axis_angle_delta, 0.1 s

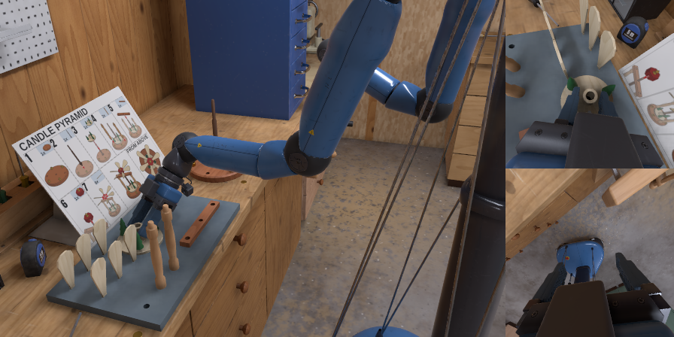R 426 -177 131, 0 0 -100, 0 -100 0, 94. L 513 466 56, 7 70 -71, 100 -10 0, 38. Base. Camera -293 913 692, 60 -63 -48, -73 -68 -3

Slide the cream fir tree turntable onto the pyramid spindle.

right position: 0.0 0.0 0.0
left position: 0.0 0.2 -0.3; rotation: -0.26 -0.74 -0.62 0.1
base: 0.0 0.0 0.0
